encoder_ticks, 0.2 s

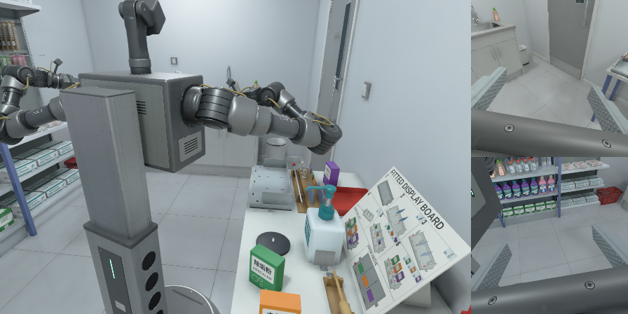R joints 60 49 -41 144 -48 15 -96, 329 -64 369, -13 94 -32, 97 19 16, 110. L joints 128 131 -71 122 -68 37 -113, 270 564 437, 90 -38 -22, -43 -87 -25, 110. Torso joints 789. Base. Camera -584 -641 607, 83 41 -38, 44 -90 1
2736,2602,1577,3684,1504,2216,951,110,3500,3542,1242,3436,1271,2469,765,110,789,0,0,2048

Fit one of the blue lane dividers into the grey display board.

2736,2602,1577,3684,1504,2216,952,110,3500,3543,1243,3436,1271,2469,765,110,789,61,0,2047
